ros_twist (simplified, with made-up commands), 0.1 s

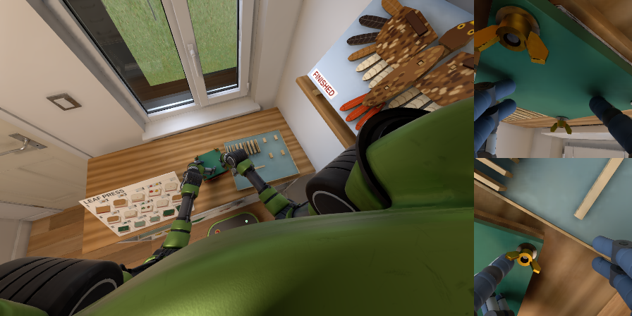R 434 -95 882, -3 -1 -100, -84 -54 4, 78, tips 0 -48 146, 12 47 147, -12 47 147. L 503 22 869, 34 -54 -77, 80 60 -7, 73, tips 0 46 145, 12 -45 146, -12 -45 147. Base. Head -20 64. Camera 84 -20 1771, 41 -14 -90, -34 -94 0

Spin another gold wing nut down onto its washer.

right_twist: {linear: {x: -0.043, y: -0.067, z: -0.001}, angular: {x: 0.00, y: 0.00, z: 0.00}}
right_gripper: {position: 0.078}
right_thumb: {thumb_x: 0.000, thumb_y: 0.000, thumb_z: 0.000}
right_index: {index_x: 0.000, index_y: 0.000, index_z: 0.000}
right_middle: {middle_x: 0.000, middle_y: 0.000, middle_z: 0.000}
left_twist: {linear: {x: 0.000, y: 0.000, z: 0.000}, angular: {x: 0.00, y: 0.00, z: 0.00}}
left_gripper: {position: 0.079}
left_thumb: {thumb_x: 0.000, thumb_y: 0.000, thumb_z: 0.000}
left_index: {index_x: 0.000, index_y: 0.000, index_z: 0.000}
left_middle: {middle_x: 0.000, middle_y: 0.000, middle_z: 0.000}
cmd_vel: {linear: {x: 0.000, y: 0.000}, angular: {z: 0.00}}
head: {pan: 0.00, tilt: 0.00}
